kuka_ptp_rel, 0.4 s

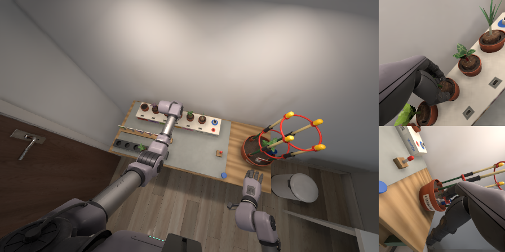R joints -43 22 133 150 47 -160, 281 -314 171, 24 -51 -83, 97 11 21, 96, tips 15 -12 123, 26 105 124, 5 106 125, -16 106 122, -40 102 103. L joints 31 -6 54 2 -51 -15, 640 195 116, -3 4 -100, -96 26 4, 28, tips 15 -24 124, 22 -66 126, 5 -67 126, -12 -60 122, -31 -61 109. Torso joints 674. Base. Camera 217 14 924, 39 9 -92, 23 -97 0

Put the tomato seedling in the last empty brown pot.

L: GRIP(48.2)
L: SET_thumb({thumb_x 0.1, thumb_y 10.5, thumb_z 0.0})
L: SET_index({index_x 1.3, index_y -13.2, index_z 0.0})
L: SET_middle({middle_x 0.0, middle_y -11.4, middle_z 0.0})
L: SET_ring({ring_x -1.3, ring_y -14.1, ring_z 0.0})
L: SET_little({little_x -3.8, little_y -16.2, little_z 0.0})
